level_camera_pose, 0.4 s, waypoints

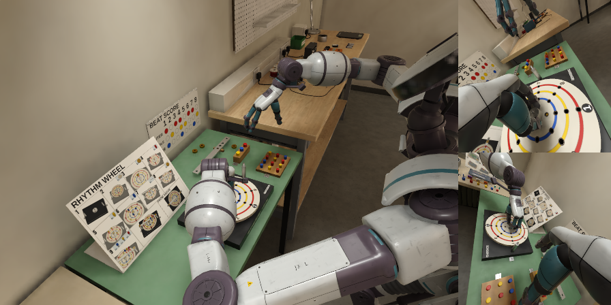R 129 682 1111, 0 100 0, -92 0 -38, 119, tips 21 -14 152, 30 130 154, 6 130 155. L -37 842 864, -2 100 3, -12 3 -99, 17, tips 22 -40 153, 34 -78 154, 9 -77 154. Base. Camera 923, -2 60 80, 100 4 0
R532671528500600500408500462119t500500500i500500500m500500500 L491710466498600503488503401017t500500500i500500500m500500500 B500500500

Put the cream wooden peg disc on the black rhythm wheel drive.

R533676528501600501408501460119 L491710466498600503488503401003t503473490i498514496m500514494
